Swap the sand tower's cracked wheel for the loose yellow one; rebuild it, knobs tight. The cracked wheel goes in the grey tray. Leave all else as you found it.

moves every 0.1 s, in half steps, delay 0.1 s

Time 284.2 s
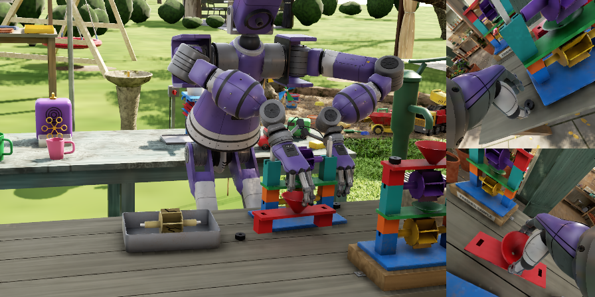C514 R558625645509600504538500407078t515501624i524595625m506592625r490543556e481552699 L596649716499600500462500592042t515482624i524425625m506424625r490460566e643567777

R508396538e482432513
R508396542
R508400542
R507400544
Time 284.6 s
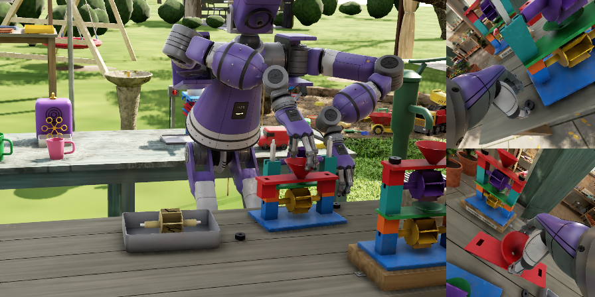C514 R559604653509600503538500407078t515501624i524595625m506592625r490543556e477540702 L596649716499600500462500592042t515482624i524425625m506424625r490460566e643567777

R509400548500502502500e493444521
R510404550e496444524
R513402557e498444526
R511412560502500500500e496450526
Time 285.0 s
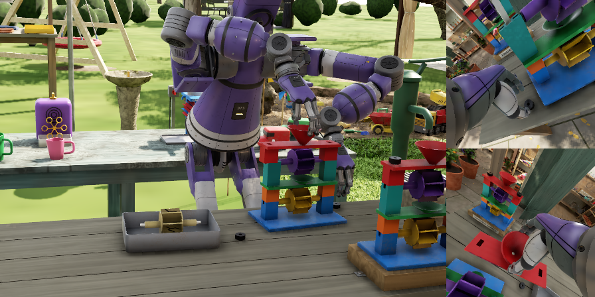C514 R561584663509600503537499407078t515501624i524595625m506592625r490543556e475528707 L596649716499600500462500592042t515482624i524425625m506424625r490460566e643567777

R512424569e495468517
R513440575e497486508
R513470571e500502498
R512496565
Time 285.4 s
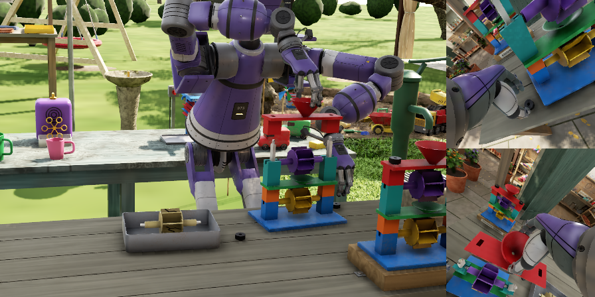C514 R563571678509600503537500407078t515501624i524595625m506592625r490543556e474524709 L596649716499600500462500592042t515482624i524425625m506424625r490460566e643567777

R511514548
R507518533
R503520517
R501516506
